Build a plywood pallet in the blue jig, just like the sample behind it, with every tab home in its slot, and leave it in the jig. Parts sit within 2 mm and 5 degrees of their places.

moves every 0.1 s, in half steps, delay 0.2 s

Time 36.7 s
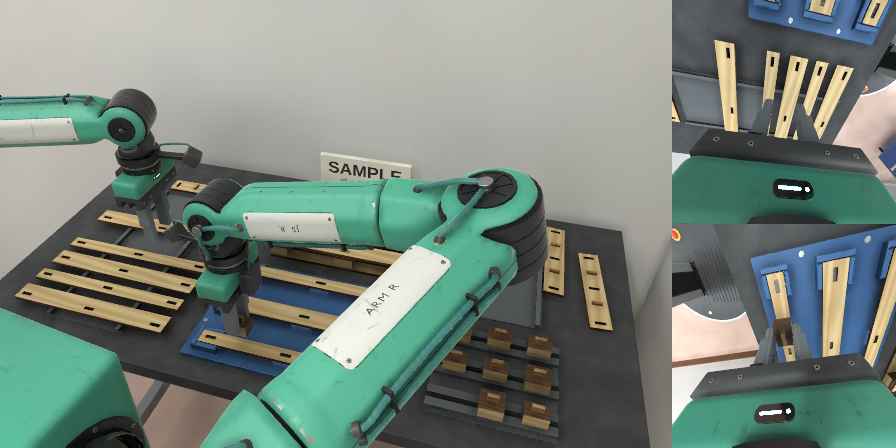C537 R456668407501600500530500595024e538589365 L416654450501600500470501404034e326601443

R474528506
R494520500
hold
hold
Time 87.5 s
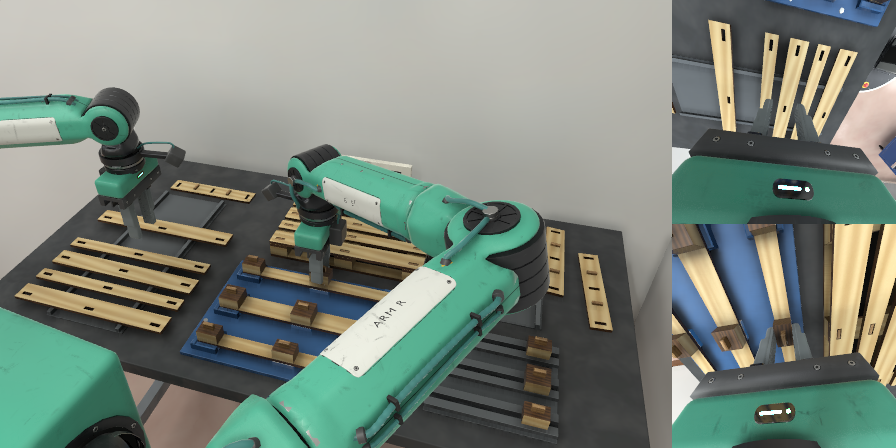C537 R490674442500600501531499595024e541599365 L412654451500600500470500404034e319602441

R499502497
R501504498
R501504498
R501506498
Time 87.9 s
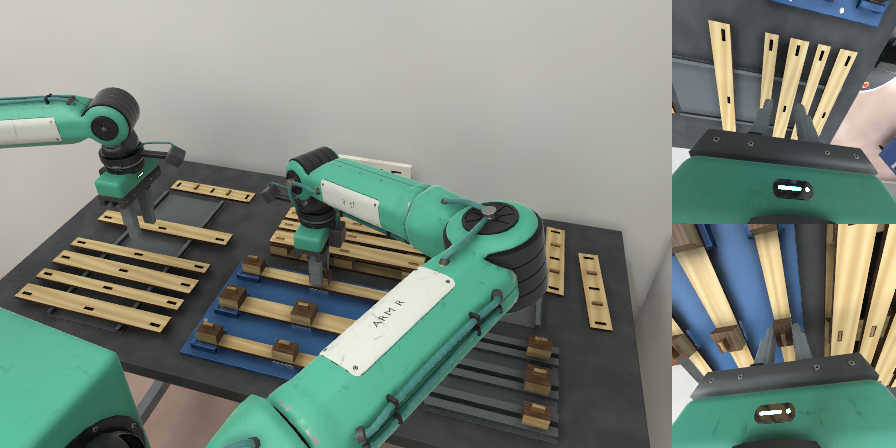C537 R490675442501600501530499595024e541599366 L412654451500600500470500404034e319602441

R501508498
R499506497
hold
hold
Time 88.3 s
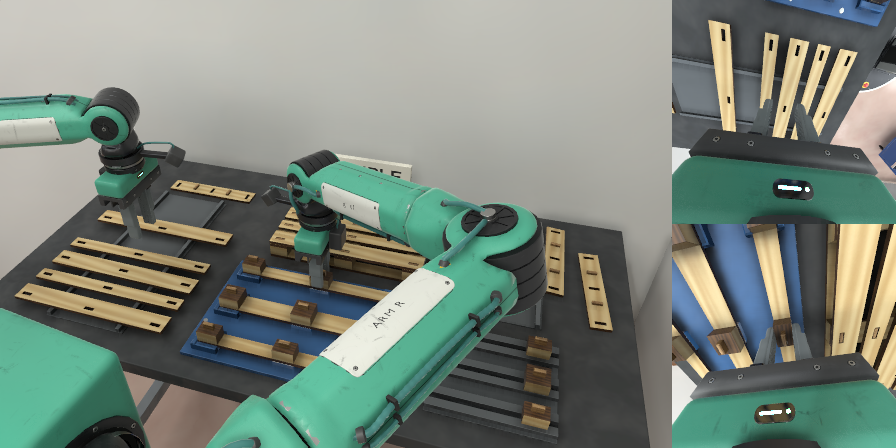C537 R490676442501600501530498595024e540600366 L412654451500600500470500404034e319602441

R499504497498500499510
hold
hold
hold
R501484498
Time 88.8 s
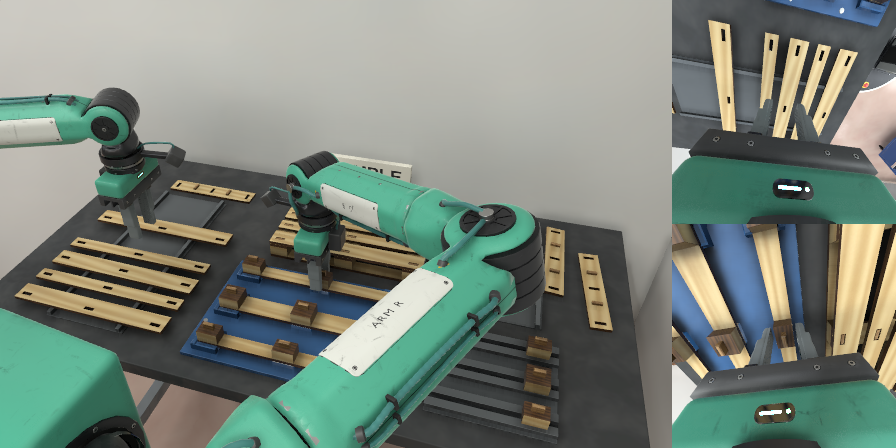C537 R490677442501600500530499595034e540600366 L412654451500600500470500404034e319602441

R501464498
R508446492502500501505
R518432482
R539442464
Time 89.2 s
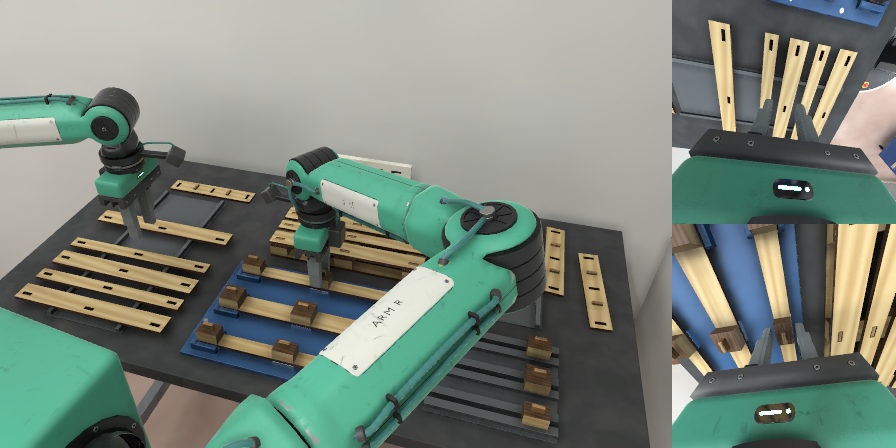C537 R490674442501600501530499595034e540599366 L412654451500600500470500404034e319602441

R560468445
R576492432e554496427
R579498429e551498424
R577498430e548504420
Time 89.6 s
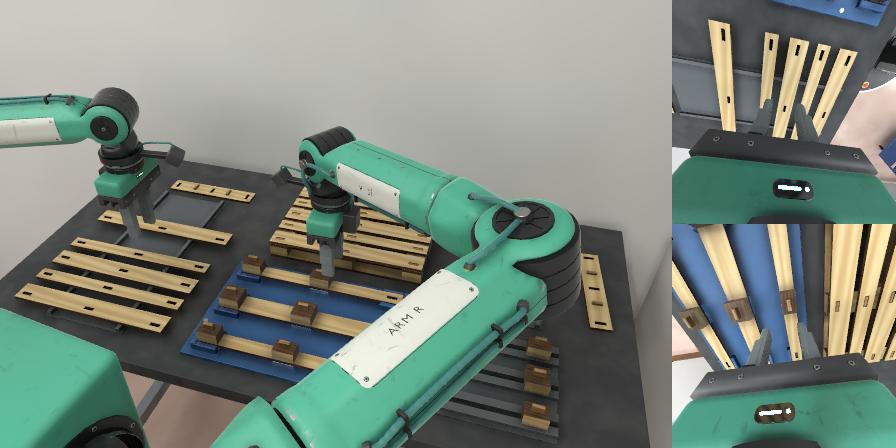C537 R498663435501600502530498595039e547594356 L411654451500600500470500404034e319602441

R577498430e545508419
R577498428e538506418
R577498428
R577498430
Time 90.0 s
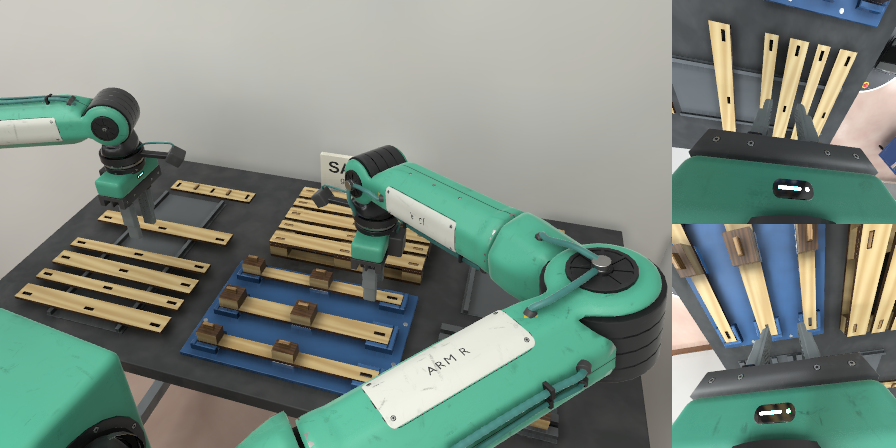C537 R515663420501600502530498595039e559594338 L412654451500600500470500404034e319602441

R578498433
R579498431
R577498430
R577498430e510510418
